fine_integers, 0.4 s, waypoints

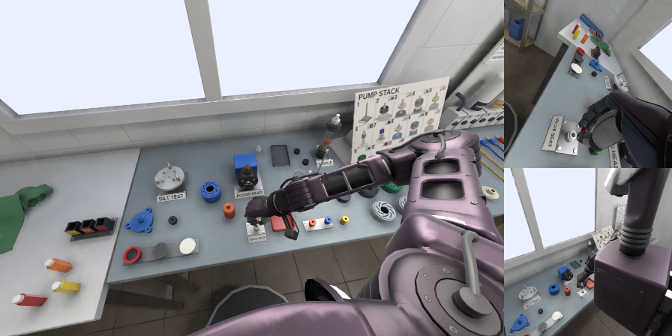R 329 -108 67, 0 -1 -100, 50 86 0, 6, tips 12 28 104, 19 45 105, 5 48 105, -8 35 51, -18 34 45. Base. Head -18 52. Camera 122 -26 619, 59 -19 -79, -31 -95 0
32936,-10788,6698,8191,30307,-80,567,1232,2778,10426,1937,4456,10485,503,4756,10509,-813,3512,5089,-1785,3381,4549,0,0,0,-3130,9074

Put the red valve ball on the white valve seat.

33143,-10584,3763,8205,30317,75,0,1171,3127,10327,1914,4364,10452,470,4424,10355,-828,3540,5028,-1760,3379,4544,-5,-5,1,-3118,9064
